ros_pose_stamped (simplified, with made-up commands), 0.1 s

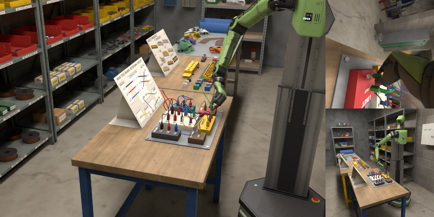R 194 -435 865, 57 -38 -73, 56 83 0, 2, tips 15 35 125, 16 60 126, 6 44 74, -10 40 66. Base. Camera 2055 103 1676, -84 -38 -40, -42 91 1
pose: {position: {x: 0.1942, y: -0.4346, z: 0.8648}, orientation: {x: 0.270, y: 0.889, z: -0.108, w: 0.353}}
gripper: {position: 0.0023}
thumb: {thumb_x: 0.0150, thumb_y: 0.0348, thumb_z: 0.1250}
index: {index_x: 0.0159, index_y: 0.0602, index_z: 0.1263}
middle: {middle_x: 0.0061, middle_y: 0.0439, middle_z: 0.0742}
ring: {ring_x: -0.0099, ring_y: 0.0403, ring_z: 0.0657}
base: {forward: 0.0000, left: 0.0000, turn_left: 0.000}

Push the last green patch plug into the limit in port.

pose: {position: {x: 0.1942, y: -0.4348, z: 0.8646}, orientation: {x: 0.270, y: 0.890, z: -0.108, w: 0.352}}
gripper: {position: 0.0000}
thumb: {thumb_x: 0.0160, thumb_y: 0.0498, thumb_z: 0.1200}
index: {index_x: 0.0179, index_y: 0.0452, index_z: 0.1213}
middle: {middle_x: 0.0061, middle_y: 0.0439, middle_z: 0.0722}
ring: {ring_x: -0.0099, ring_y: 0.0403, ring_z: 0.0637}
base: {forward: 0.0002, left: 0.0000, turn_left: 0.000}
